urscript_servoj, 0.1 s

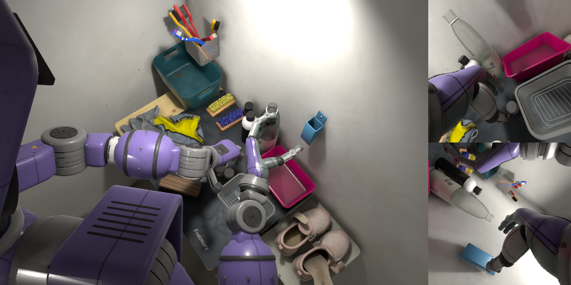R joints -15 31 18 134 -34 -20 -22, 416 -394 289, 70 -71 0, 71 70 0, 76, tips 15 2 125, 21 92 125, 4 92 125, -12 93 122. L joints 75 -13 -93 71 20 -63 61, 401 -260 81, 0 1 -100, -81 59 0, 43, tips 15 -18 124, 24 -75 125, 6 -76 125, -10 -40 66. Torso joints 449. Camera 58 -325 957, 42 12 -90, 17 -98 -5
servoj([-0.2542, 0.5463, 0.3074, 2.3351, -0.5915, -0.3431, -0.3818]) # right
rq_move(54) # right
set_thumb([0.015, 0.002, 0.125]) # right
set_index([0.021, 0.092, 0.125]) # right
set_middle([0.004, 0.092, 0.125]) # right
set_ring([-0.012, 0.093, 0.122]) # right
servoj([1.3017, -0.2229, -1.6279, 1.2448, 0.3418, -1.1003, 1.0623]) # left
rq_move(141) # left
set_thumb([0.015, -0.018, 0.124]) # left
set_index([0.024, -0.075, 0.125]) # left
set_middle([0.006, -0.076, 0.125]) # left
set_ring([-0.010, -0.040, 0.066]) # left
set_torso([0.449])

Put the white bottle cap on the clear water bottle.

servoj([-0.2548, 0.5477, 0.3082, 2.3351, -0.5895, -0.3432, -0.3805]) # right
set_index([0.021, 0.093, 0.126]) # right
servoj([1.2967, -0.2248, -1.6302, 1.2352, 0.3371, -1.0923, 1.0636]) # left
